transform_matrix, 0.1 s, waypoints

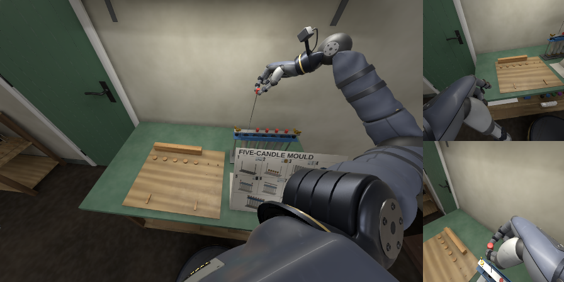R 429 -485 432, 20 54 -82, 95 -31 2, 2, tips 15 34 124, 16 58 125, 7 45 63, -10 43 56, -22 42 51. L 400 341 332, -25 -43 -87, -87 50 0, 72, tips 15 12 123, 16 -105 124, 6 -43 74, -10 -40 66, -22 -39 60. Base. Head -35 47. Camera 115 -46 692, 56 -39 -73, -57 -82 0
right matrix: 0.241 0.951 0.195 0.429 0.785 -0.309 0.536 -0.485 0.570 0.024 -0.821 0.432; gripper: 0.002; thumb: 0.015 0.034 0.124; index: 0.016 0.058 0.125; middle: 0.007 0.045 0.063; ring: -0.010 0.043 0.056; little: -0.022 0.042 0.051
left matrix: -0.432 -0.867 -0.247 0.400 -0.753 0.498 -0.430 0.341 0.496 0.000 -0.869 0.332; gripper: 0.072; thumb: 0.015 0.012 0.123; index: 0.016 -0.105 0.124; middle: 0.006 -0.043 0.074; ring: -0.010 -0.040 0.066; little: -0.022 -0.039 0.060
base: 0.000 0.000 0.000
head: -0.609 0.820

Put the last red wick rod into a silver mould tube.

right matrix: 0.248 0.948 0.200 0.430 0.782 -0.317 0.537 -0.485 0.572 0.023 -0.820 0.424; gripper: 0.000; thumb: 0.016 0.044 0.121; index: 0.018 0.049 0.122; middle: 0.007 0.044 0.063; little: -0.021 0.041 0.052
left matrix: -0.428 -0.871 -0.243 0.401 -0.759 0.492 -0.427 0.341 0.491 0.002 -0.871 0.332; gripper: 0.071; index: 0.016 -0.106 0.124
head: -0.598 0.820
